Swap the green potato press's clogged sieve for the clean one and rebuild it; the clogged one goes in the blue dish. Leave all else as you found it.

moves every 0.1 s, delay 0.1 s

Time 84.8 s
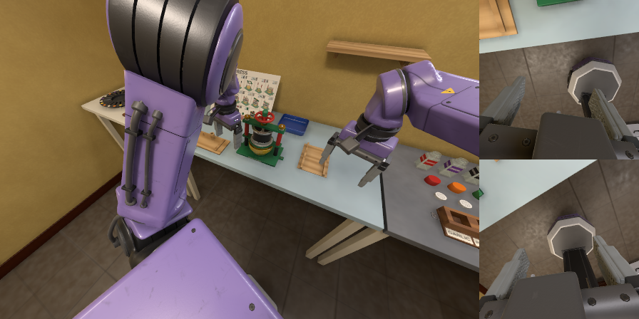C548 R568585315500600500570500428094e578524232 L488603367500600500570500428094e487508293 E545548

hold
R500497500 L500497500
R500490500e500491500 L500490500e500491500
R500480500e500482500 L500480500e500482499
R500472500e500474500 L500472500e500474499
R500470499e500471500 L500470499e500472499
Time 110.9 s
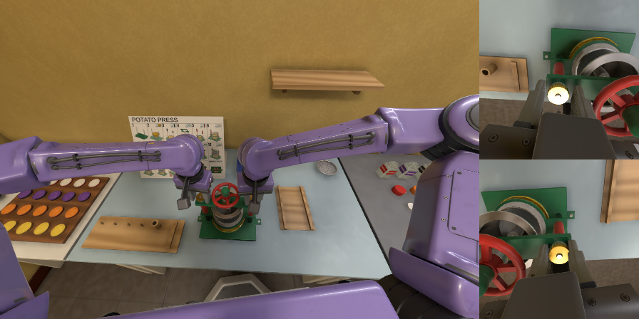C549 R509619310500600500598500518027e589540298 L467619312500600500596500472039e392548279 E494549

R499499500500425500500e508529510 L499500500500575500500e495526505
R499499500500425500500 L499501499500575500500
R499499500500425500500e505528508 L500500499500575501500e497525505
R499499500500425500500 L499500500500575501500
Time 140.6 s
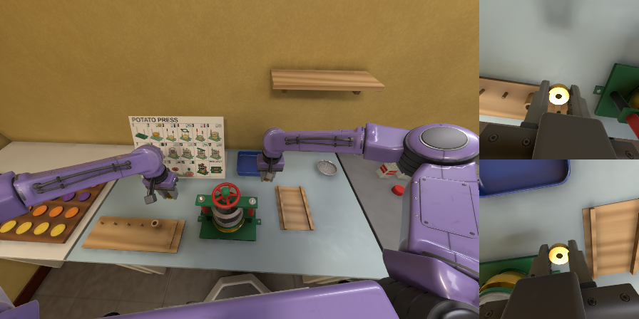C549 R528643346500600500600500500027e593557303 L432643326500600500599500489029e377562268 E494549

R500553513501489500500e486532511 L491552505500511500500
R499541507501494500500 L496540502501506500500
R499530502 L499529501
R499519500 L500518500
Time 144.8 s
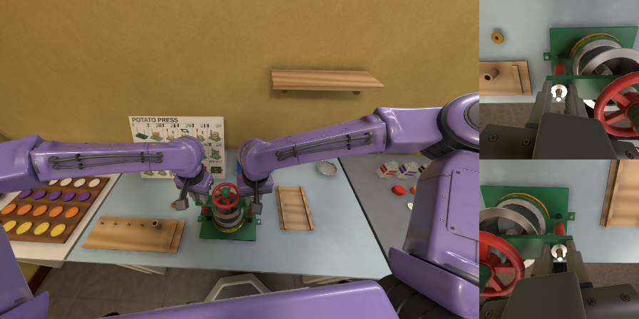C549 R509621310500600500599500515022e587538298 L467621312500600500597500474022e393545279 E494549

R500499500
R500496500 L500497500
R500493500e503501499 L500494500
L500493500
hold
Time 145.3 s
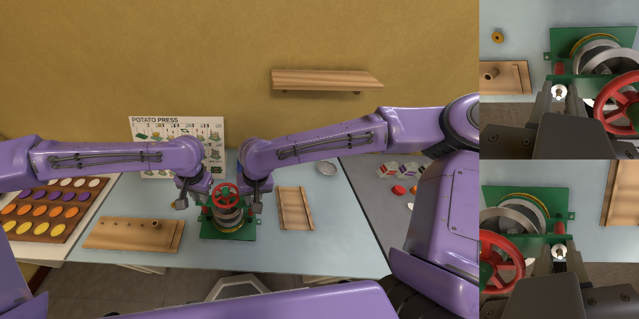C549 R509620310500600500599500515022e588538298 L467620312500600500597500474022e393545279 E494549

R500499499
L500500500
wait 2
R500492500 L500491500
R501485501 L498483501e497496495
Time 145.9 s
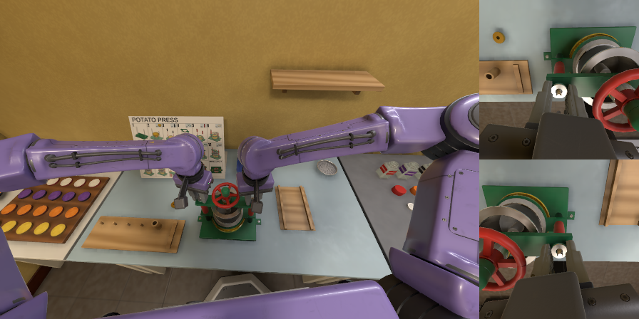C549 R509619310500600500599500515022e588538298 L467619312500600500597500474022e393544279 E494549

R508477507 L487477505e490497489
R517477515 L472479510
R530484528 L455490518
R538497538500500500500e531515490 L445505523500500500500
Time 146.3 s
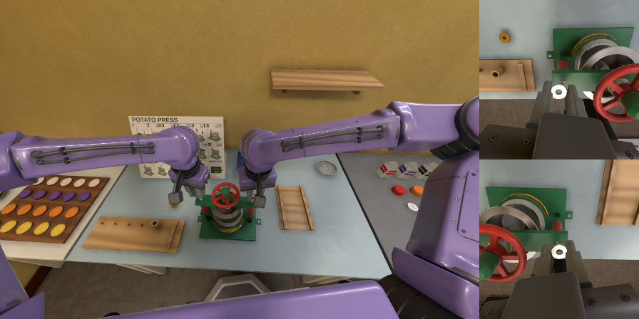C549 R511613312500600500599500515021e591536295 L464613314500600500597500474021e390544276 E494549

R541514543e529523495 L448528523
R538530541e522528501 L459547520
R527545534e511529507 L473562516e489533504
R516556527e502529513 L483569512e495534509
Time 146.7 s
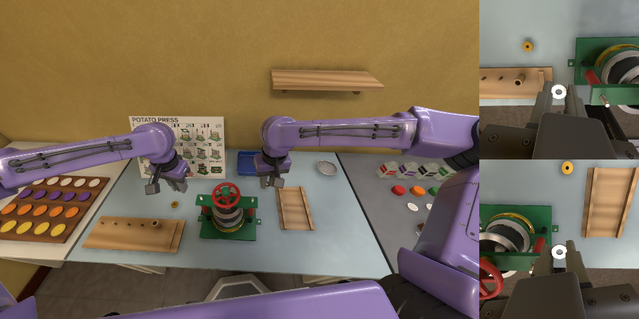C549 R523615324499600500599501515021e600542293 L448619321500600500597500474021e382550270 E494549

R507563521e495530517 L489573510e499534512
R503566518e491530518 L492573508e502533513
R501567517e489532518 L493571507e505532514
R501567516e488532517 L495566506e506530512
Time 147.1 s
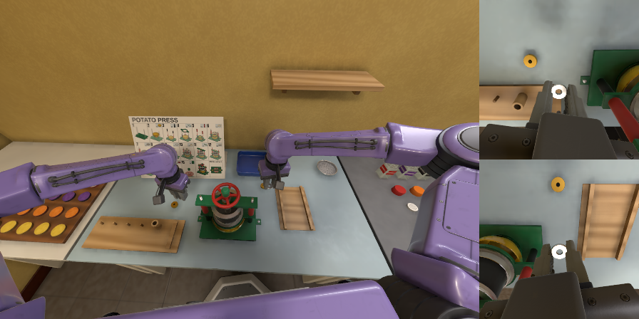C549 R528634332500600500599500515021e600552298 L443641324500600500597500474021e382561274 E494549

R501564514e487531516 L497557504e507526510
R500558511e488529513 L499546502e506522509
R500548507 L500532501
R499539503 L501520500
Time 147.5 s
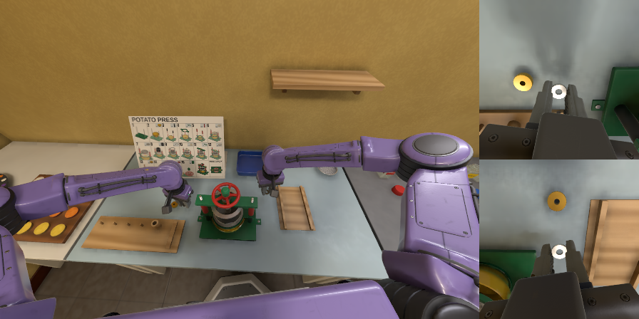C549 R528654337500600500599500515021e595562303 L442661326500600500597500474021e384569277 E494549

R499526501
R499516500
R500508500 L500501500
R500504500500500500515 L500501500500500500515
